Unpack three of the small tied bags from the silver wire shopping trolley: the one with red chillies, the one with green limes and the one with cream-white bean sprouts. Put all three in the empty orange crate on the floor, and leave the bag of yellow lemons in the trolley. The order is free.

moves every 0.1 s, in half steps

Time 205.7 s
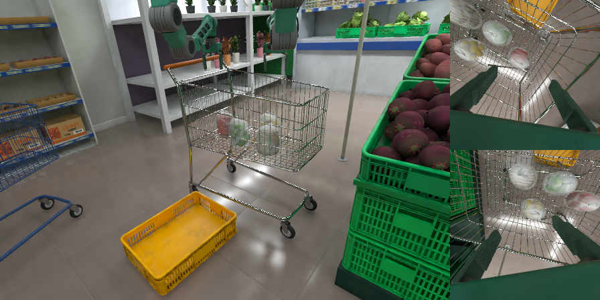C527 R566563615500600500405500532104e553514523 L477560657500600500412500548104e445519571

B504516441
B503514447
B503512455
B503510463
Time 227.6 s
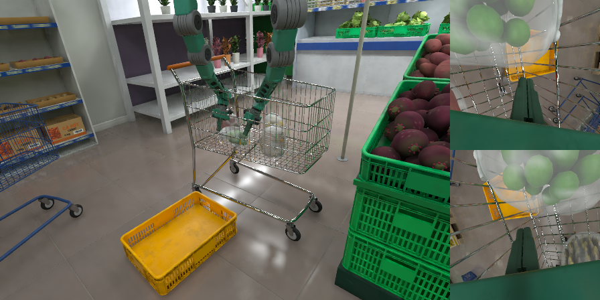C527 R513651585454587484560544567000e552531527 L475655619478583449420455460000e462531594

R482534505501500501500 L503536483
R478522512 L510524479
R478512515 L515512479
R482504513 L515504481
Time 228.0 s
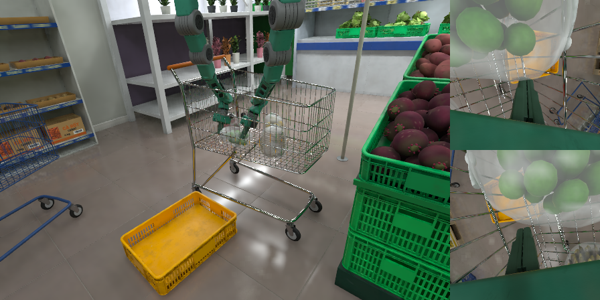C527 R509655588454587484559544567000e551530534 L477660615478584449420455460000e464532597

R492498511 L515496493
R503494508 L511492500
R513490510 L514486505
R519486518 L517480511
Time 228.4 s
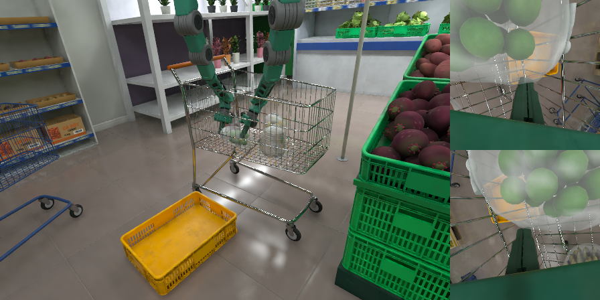C527 R510654589454587484559544567000e550530535 L479658615478584450420455460000e464532595

R523484522 L524474518
R529482525 L526472519
R533482526 L531472522
R537484528 L534472525
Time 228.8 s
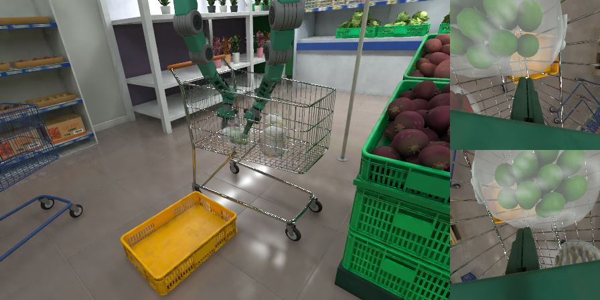C527 R516651594453587484559544567000e552530536 L485653619479584450420455460000e465531595

R539490523 L536474526
R537492525 L534476525
R536496523 L534480525
R534498525 L534486525
